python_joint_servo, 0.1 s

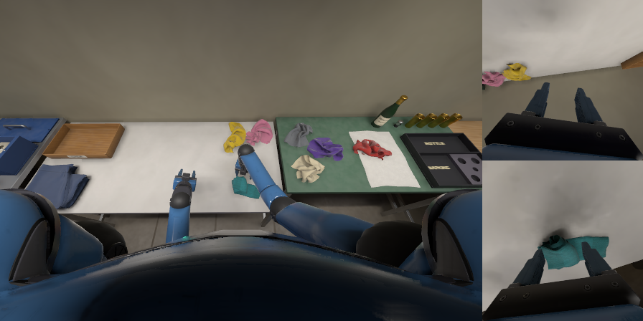R joints -24 20 65 3 -88 -141, 495 -17 90, -7 2 -100, -26 -97 0, 72. L joints 5 -27 118 -10 -36 -10, 450 274 208, 81 18 -56, 1 95 32, 50. Torso joints 841. Base. Head 0 60. Camera 98 1 950, 50 0 -87, 0 -100 0
right.servo_j([-0.422, 0.349, 1.135, 0.049, -1.543, -2.461])
right.gripper.move(0.072)
left.servo_j([0.093, -0.463, 2.052, -0.181, -0.623, -0.172])
left.gripper.move(0.050)
torso.move(0.841)
base.move(0.000, 0.000, 0.000)
head.move(0.001, 1.048)

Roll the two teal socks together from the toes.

right.servo_j([-0.397, 0.269, 1.257, 0.030, -1.566, -2.466])
right.gripper.move(0.065)
left.servo_j([0.092, -0.463, 2.052, -0.182, -0.624, -0.171])
